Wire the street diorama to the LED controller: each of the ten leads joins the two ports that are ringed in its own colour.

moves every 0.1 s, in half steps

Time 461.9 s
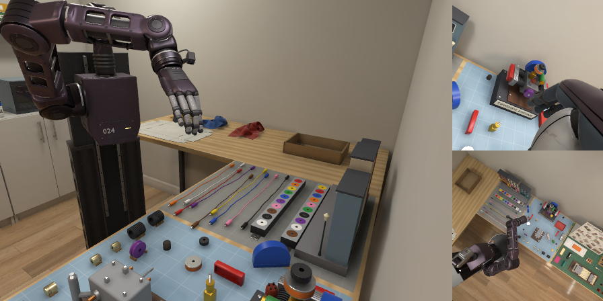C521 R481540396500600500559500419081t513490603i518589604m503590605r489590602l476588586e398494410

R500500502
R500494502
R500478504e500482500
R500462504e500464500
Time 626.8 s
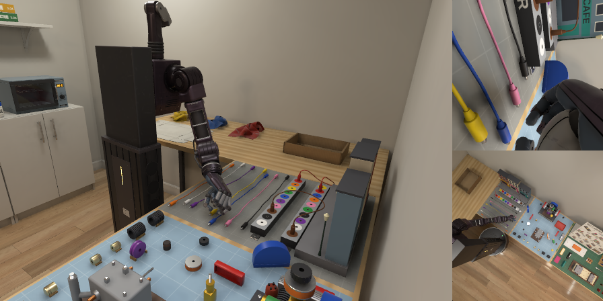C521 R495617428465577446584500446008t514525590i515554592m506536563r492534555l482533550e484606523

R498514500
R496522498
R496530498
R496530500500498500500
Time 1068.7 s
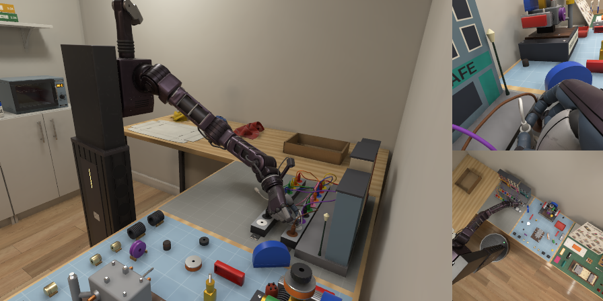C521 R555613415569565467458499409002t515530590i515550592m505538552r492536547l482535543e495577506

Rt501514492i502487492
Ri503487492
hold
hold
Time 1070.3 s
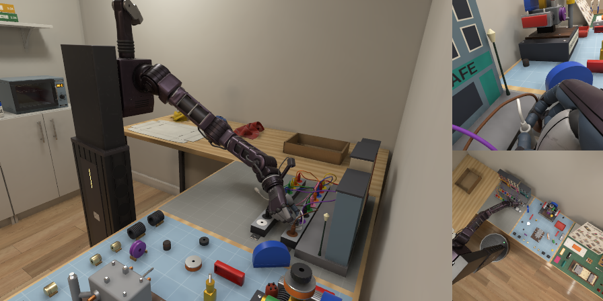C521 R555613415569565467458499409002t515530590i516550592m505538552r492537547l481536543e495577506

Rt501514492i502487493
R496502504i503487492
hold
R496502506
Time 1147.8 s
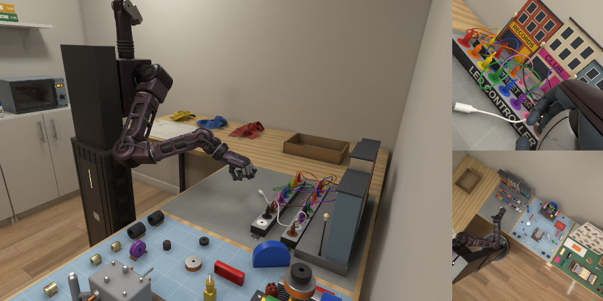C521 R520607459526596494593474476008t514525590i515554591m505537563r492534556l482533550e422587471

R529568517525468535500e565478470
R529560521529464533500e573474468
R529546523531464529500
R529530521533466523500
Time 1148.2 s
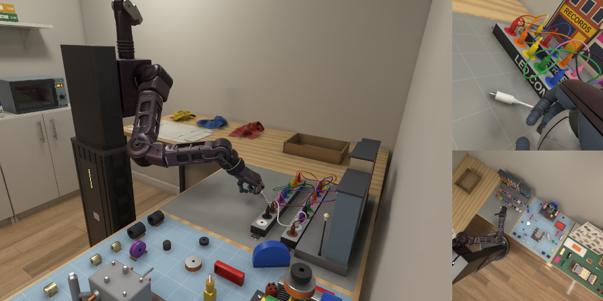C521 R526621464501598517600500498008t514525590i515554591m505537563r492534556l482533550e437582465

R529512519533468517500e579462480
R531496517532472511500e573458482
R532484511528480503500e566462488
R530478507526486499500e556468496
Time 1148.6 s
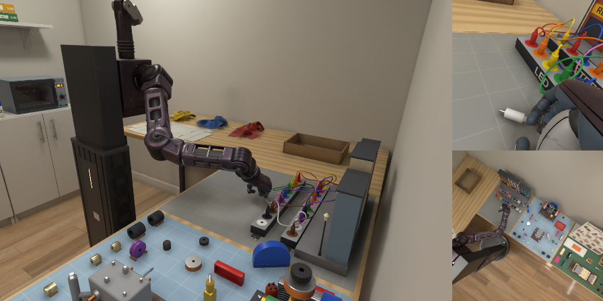C521 R532621467487592536598507517008t514525590i515554591m505537563r492534556l482533550e452574461

R528476505520490495500e548472498
R522480503514492494500e536480499
R514484502508496496500e524488501
R506492502504498498500e512494502
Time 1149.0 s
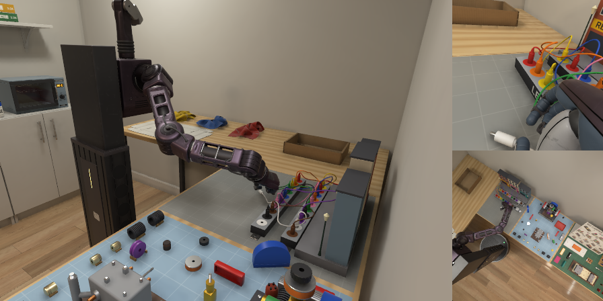C521 R537617468487587548597501525008t514525590i515554591m505537563r492534556l482533550e459570461

R502496502
hold
hold
R498506508500502500500
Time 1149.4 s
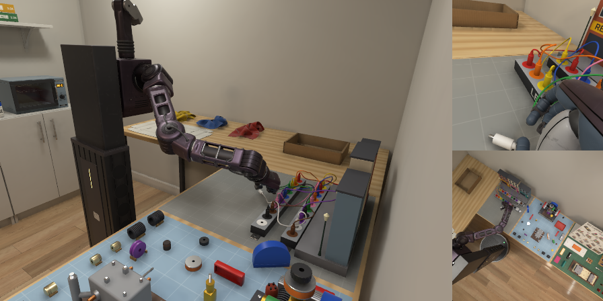C521 R538616467487587548597500526008t514525590i515554591m505537563r492534556l482533550e460569461

R496514514
R493524520
R493530522
R495530516500502500500
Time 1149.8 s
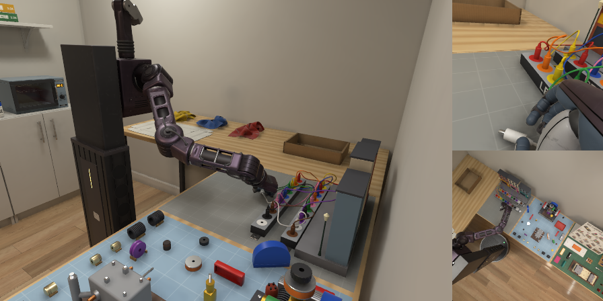C521 R537622471487587549597500525008t514525590i515554591m505537563r492534556l482533550e458572462

R498526510
R498520506
R498512504
hold
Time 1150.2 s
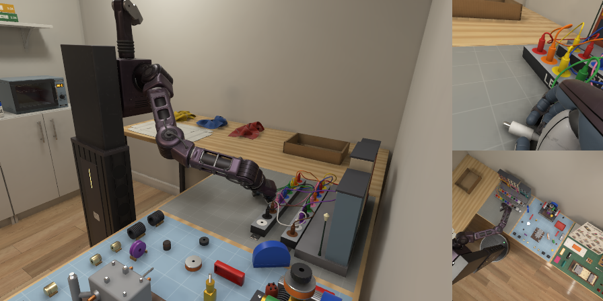C521 R536626472488586549597500524008t515525590i515554591m505537563r492534556l482533550e458574464

hold
hold
hold
R500500502t500505500i501495500
hold
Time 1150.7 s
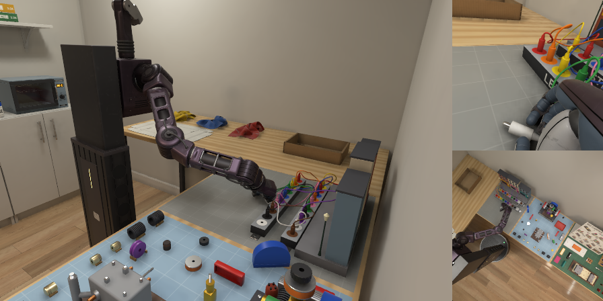C521 R536626472488586549597500524007t515526590i515553591m505537563r492534556l482533550e458574464

hold
Rt500497500i500497500
Rt500501499i500497498m500500499r500500499l500500499
Rt500505497i501493496m500500497r500500497l500500498
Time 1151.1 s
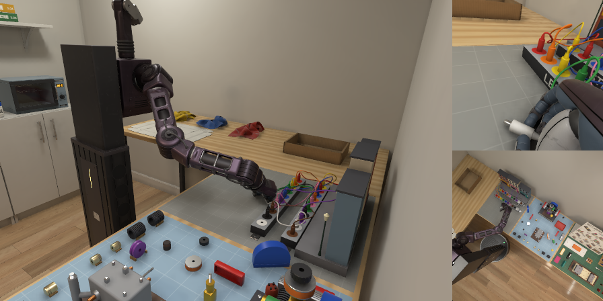C521 R536626472488586549597500524004t515527590i515549592m505537562r492534556l482533550e458574464

R498500502t501510496i502491495l501500498
Rt500508497i501492497m500500497l501500498
Rt500504499i500496499m500500497r500500498l501500498
R500498502r500500498
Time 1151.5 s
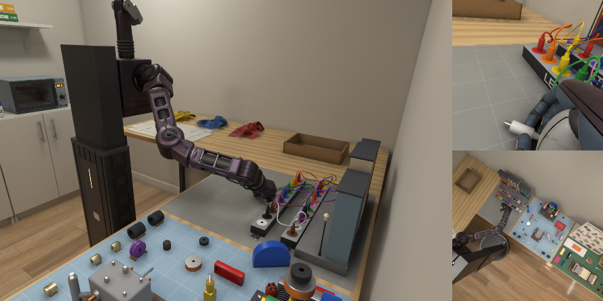C521 R536626472488586549597500524002t515529590i515548591m506537559r492534553l483533548e458574464

R500498502m500500497r500500498l500500498
R500496502r500500498l500500498
R500492504i501495498m500500497r500500498
R500486504
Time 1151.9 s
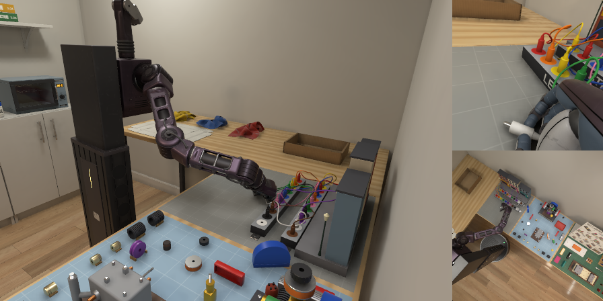C521 R536625472488586549597500524002t515528590i515548592m506537555r492534550l482533545e458574464

R498480504m500501498r500501498l500501499
R498474502
R498478502
hold
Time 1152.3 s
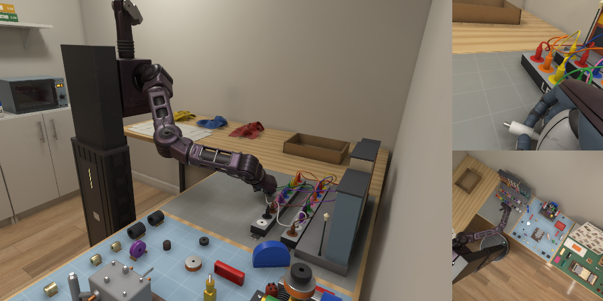C521 R536621471488587549597500524002t515528590i515548592m506538553r492535549l482534544e457572462

hold
Rt501505498r499501499l500501499
hold
R500494502496500498500t501507497i501493496
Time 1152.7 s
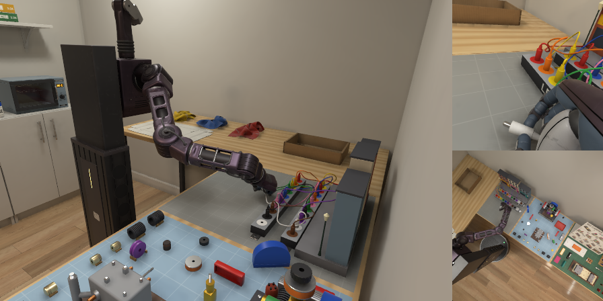C521 R536620472488587549597500524002t515528590i515548592m506538553r491536548l482535544e457572462

R498484498492502494500t501508497
R494470492486504488500i502492496
R492456488479506481500m500500499l500500499
R493446484473508477500r500501499e450496484
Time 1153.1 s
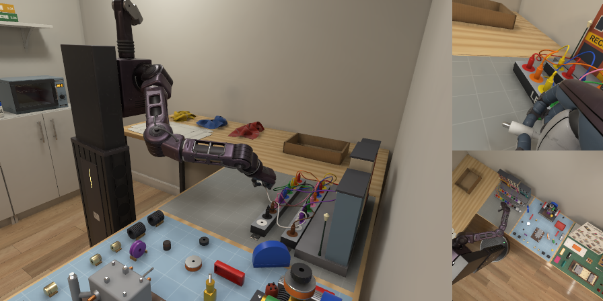C521 R536614469499593537597493521002t515529590i517548592m506538553r491536548l482535543e450571459

R493442484471508477500e452510496
R493444482469510477500e460522507
R493448476469512479500e466524511
R491454472469514483500e472512505
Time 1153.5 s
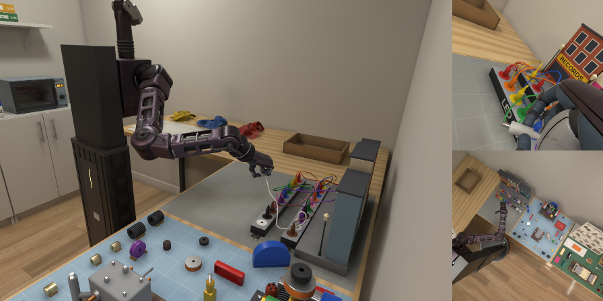C521 R535602463516598515597482517002t515529590i517548592m506538553r491536547l481535543e441574459

R493458468466514485500t501508496e480512507
R493462464464514487500e486514508
R493466460464516491500e490506504
R495468456464516493500
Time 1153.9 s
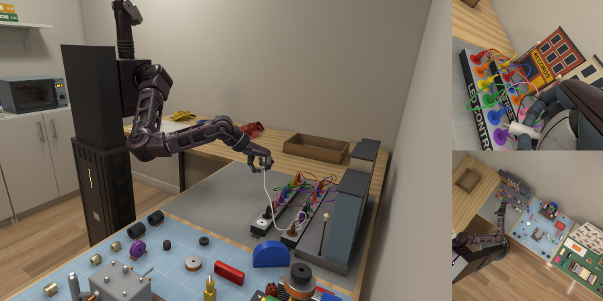C521 R533594453524596487597477511002t514529590i517548592m506538553r491536547l481535543e437576460

R496472452464516495500
R496476450464516497500
R496478448464518499500e506510506
R496480450464518499500e514518512
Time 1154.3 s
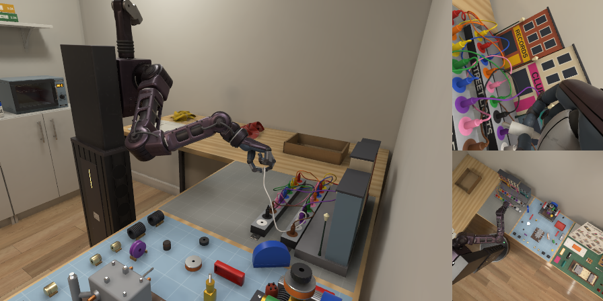C521 R532590442523590463597477506002t514529590i517548592m506538553r491536547l481535543e436575460

R498486452464516501500t502509496e512512508
R498492452464516505500t502510495i500490494
R497500456464516507500t502509496i500491495
R497508460464516509500t502508496i501493496
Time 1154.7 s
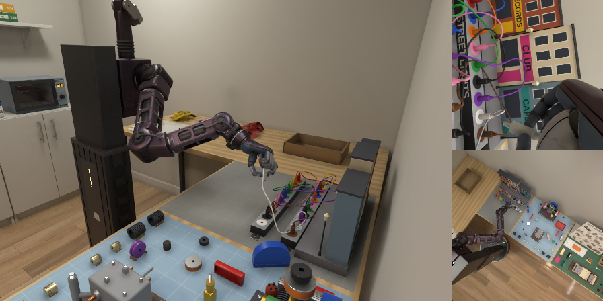C521 R532588431515578439598481500002t515529590i515547592m506538553r491536547l481535543e438577461

R497518464464516511500
R499532468466516515500i501493496
R499548474467514519500
R499560478471512519500i500492495
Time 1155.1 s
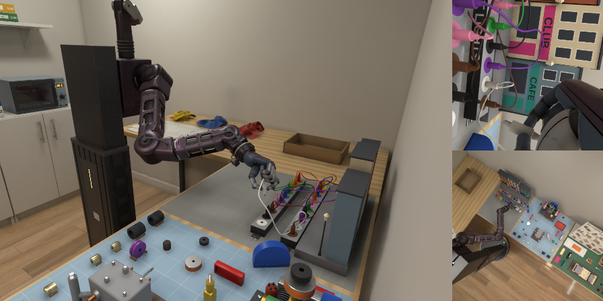C521 R531596422498559419599492492002t515529590i515548592m506538553r491536547l481535543e442579463

R499566482475510517500i502493496
R498562486482508513500
R498552490
R498540496
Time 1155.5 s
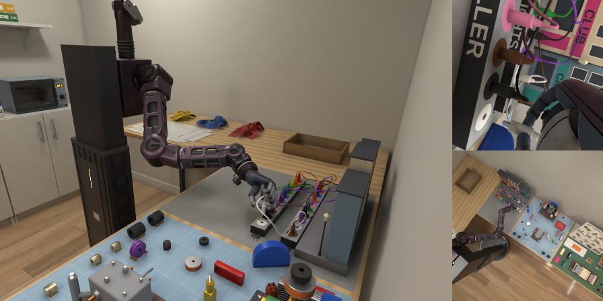C521 R530607419490549414599499487002t516529590i517548592m506538553r491536547l481535543e445583467

R498526498
R498514500
R500506502
hold
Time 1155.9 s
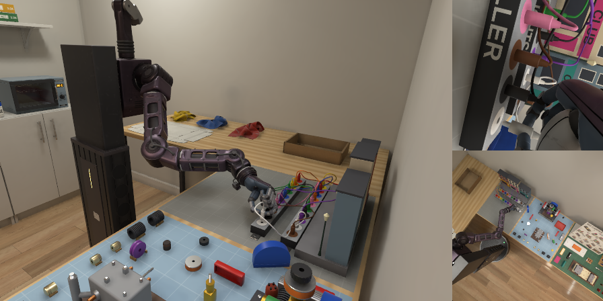C521 R530611418490550414599499488002t516529590i517548592m506538553r491536547l481535543e445585468

hold
hold
R498500504494500496500
R496504504488500494500
R498506504490498496500
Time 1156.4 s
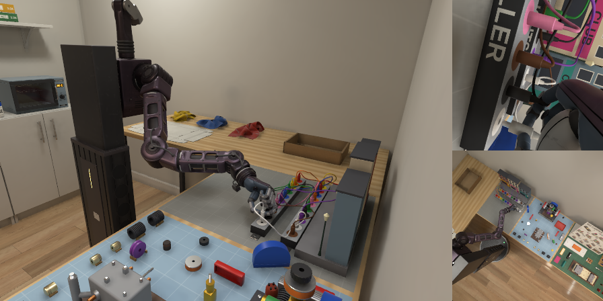C521 R530611418491546412599496488002t516529590i517548592m506538553r491536547l481535543e444586470

R500504504
R500504504
R498504502
R498504502
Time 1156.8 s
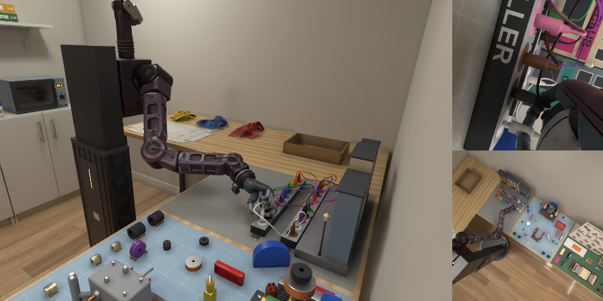C521 R530612418492545411599495489002t515529590i517548592m506538553r491536547l481535543e444587470

R500506502
Ri500491495
Rt502510496i501490494
Rt502511495i501488493
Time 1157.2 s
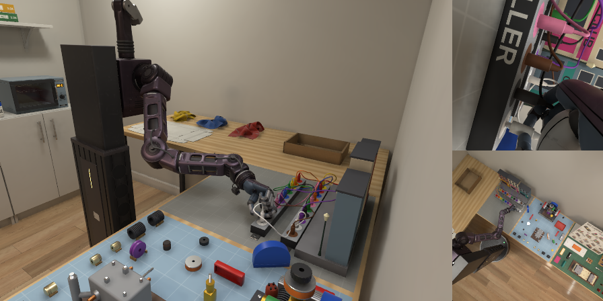C521 R530613418492545411599495489002t515529590i516548592m506538553r491536547l481535543e444587471

Rt502513494i501486492
Rt502514492i498484488
Rt504516491i501483487
Rt504512494i502487492
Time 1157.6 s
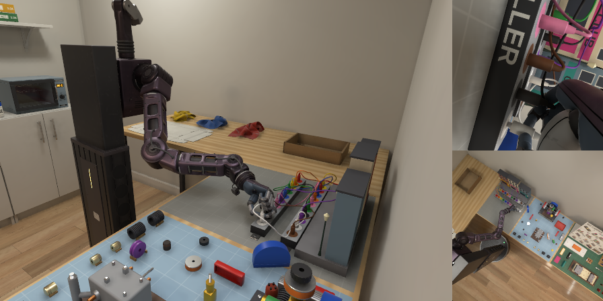C521 R530614418492545411599495488001t515529590i516548592m506538553r491536547l481535543e444587471

Rt503507497i502492496
hold
Rt502507497
R500500500i500492495
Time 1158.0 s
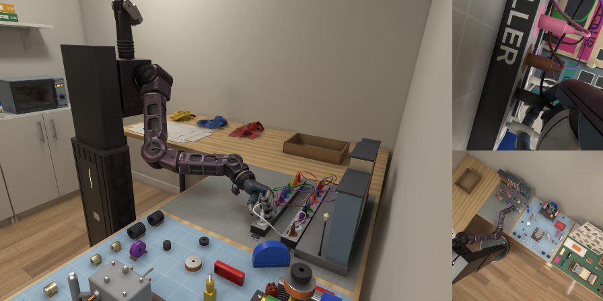C521 R530613418492545411599495489002t516529590i518548592m506538553r491536547l481535543e444587471

R500502502
R498500506
R498500506
R500500502
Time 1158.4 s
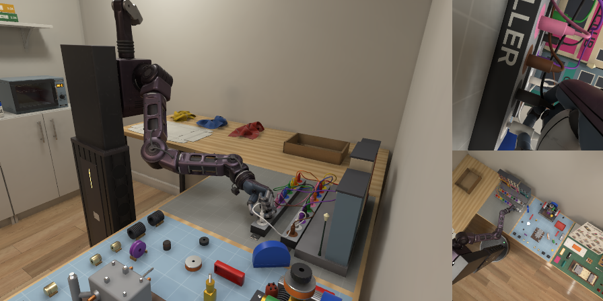C521 R530613419492545411599495489002t516529590i516548592m506538553r491536547l481535543e444587471

hold
Rt502509497i501491495
Rt502509496i501490494
Ri501491494
hold
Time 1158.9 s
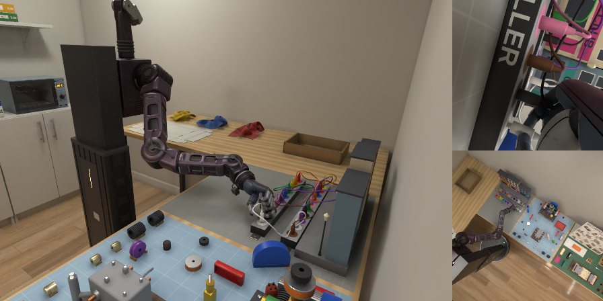C521 R530614419492545411599495489002t515529590i515547592m506538553r491536547l481535543e444587471

R500502500t502508497i502492495
R500508498
R500512500t502509496i502491494
R500514500t501512494i501489493
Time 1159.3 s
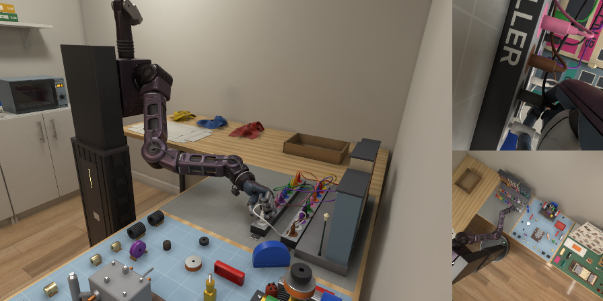C521 R530614418492545411599495489002t515529590i517548592m506538552r491536547l481535543e445587471

R498516500t502513493i502487492
R494514500t502515492i501485490
R494512502t503516491i501484489
R498508500t504517490i503483488
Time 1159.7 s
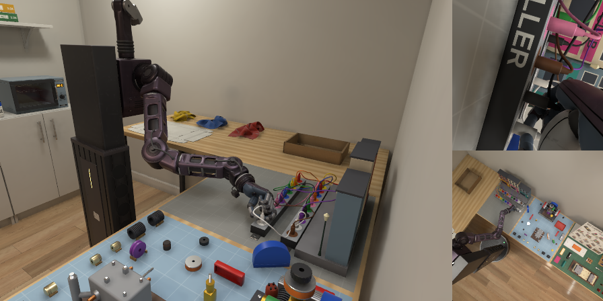C521 R530616418492545411599495489001t513530589i516548592m506538552r491536547l481535543e445588471

hold
hold
R500504502t504516491i503483489
R500500502t503510495i502490494m500499503r500500501l500500502
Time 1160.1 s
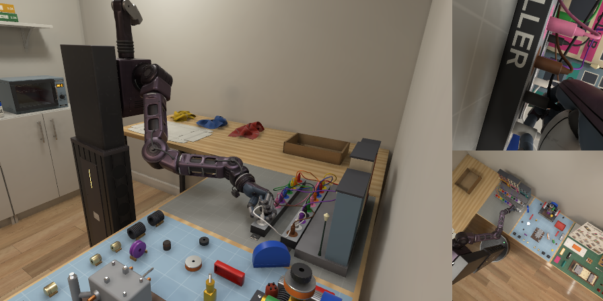C521 R530616418492545411599495489001t513530589i516548592m506538553r491536547l481535543e445588471

R500496502t502501499i500500498m500500506r500498505l500499503
R498488504t501495501i498506500m500499508l500499505
R498476514t500495501i495506499m500499507
R495462524t500495501i497506500m500500505r500500502
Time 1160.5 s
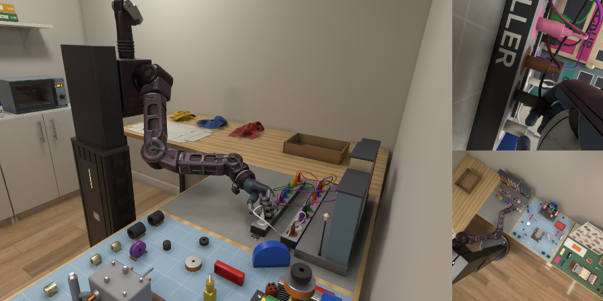C521 R530612420492545411599495489007t514525590i515554591m506536561r491535552l481534547e444587471

R481454539t500498500i499502500r500500502l501500501
R466446553l501500501e464494491
R458444561504490500500i500499500r500500502e450488484
R458446563510480502500l500500501
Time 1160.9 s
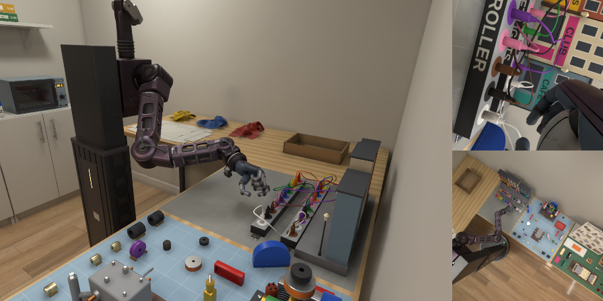C521 R523601431496547412600495494009t514524590i515555591m506537563r491535554l482534549e436586469

R462452561514474502500
R468460557516470503500
R472466553516468505500r500499501
R474468549516468506500e456478489
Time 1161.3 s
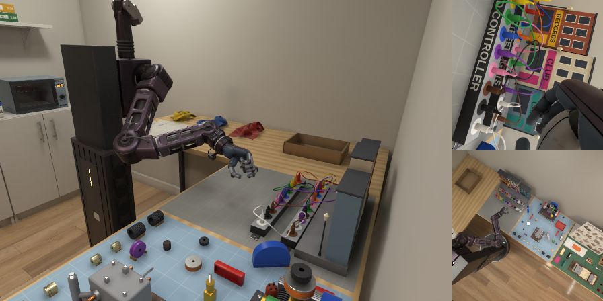C521 R517593442514557419599498515009t514524590i515554591m506537563r491534555l482534549e425580464

R477468547518468507500e464494503
R479468547516466506500e470496505
R479470545516468506500e474490499
R479472541514470508500e480486493
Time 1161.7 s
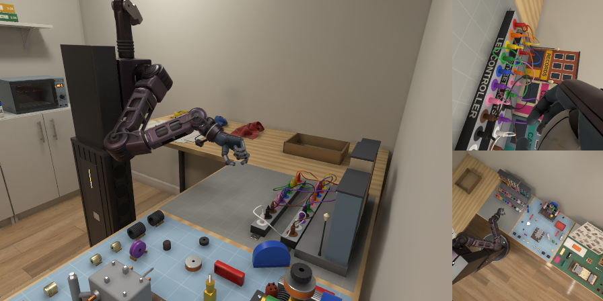C521 R513587452528567431593499538009t514524590i515554591m506537563r491534555l482534549e418578465

R483478533510476506500e488488494
R489486524508484504500e494494498
R496494514
hold
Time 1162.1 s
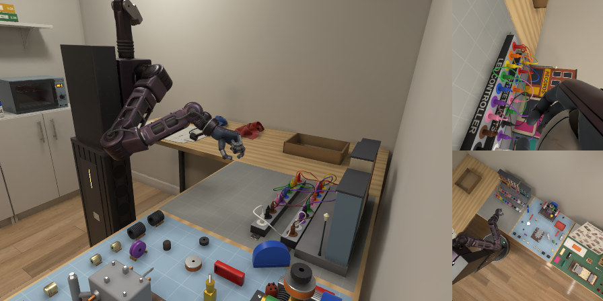C521 R511585456533571438588500547009t514524590i515554591m506537563r491534555l482534549e416577464

hold
hold
R500498502
hold
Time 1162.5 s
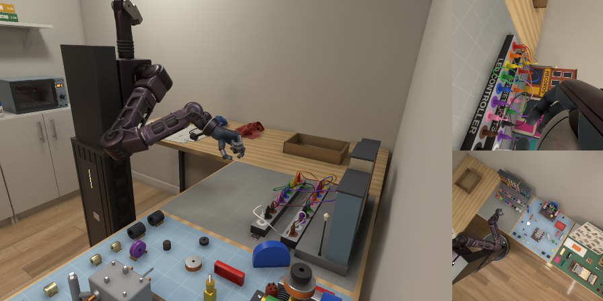C521 R511585456533571438589500546009t514524590i515554591m506537563r491534555l482534549e416577464

hold
hold
hold
hold
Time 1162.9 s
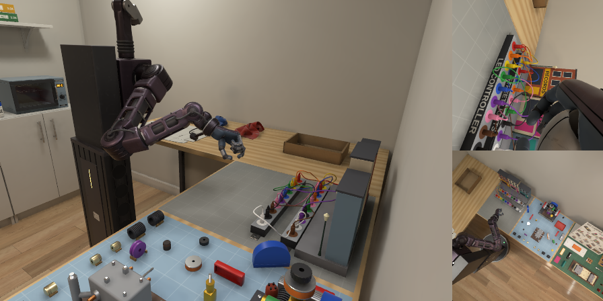C521 R511585456533571438589500546009t514524590i515554591m506537563r491534555l482534549e416577464

done
